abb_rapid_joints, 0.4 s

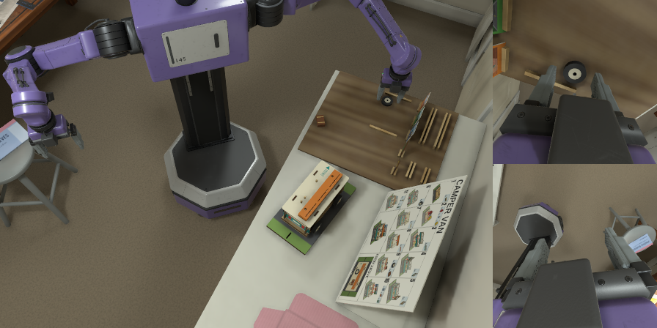R joints 134 108 68 124 -26 -152 82, 330 -460 231, 0 0 -100, 0 -100 0, 94. L joints 90 109 73 94 -66 -87 -18, 304 641 40, 0 0 -100, -47 -88 0, 60. Torso joints 739. Base. Camera 1124 -91 1298, -48 11 -87, 27 96 -3
T_ROB_R: MoveAbsJ [134.5,108.3,68.0,124.2,-25.5,-152.0,82.1], vmax, fine, tool0;
T_ROB_R: g_MoveTo 94.0;
T_ROB_L: MoveAbsJ [89.5,109.1,73.4,94.1,-66.0,-86.6,-17.9], vmax, fine, tool0;
T_ROB_L: g_MoveTo 59.9;
Set_torso [739.0];
Set_base [0.0,0.0,0.0];

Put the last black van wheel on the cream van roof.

T_ROB_L: MoveAbsJ [89.3,108.0,70.9,93.0,-67.1,-83.1,-19.3], vmax, fine, tool0;
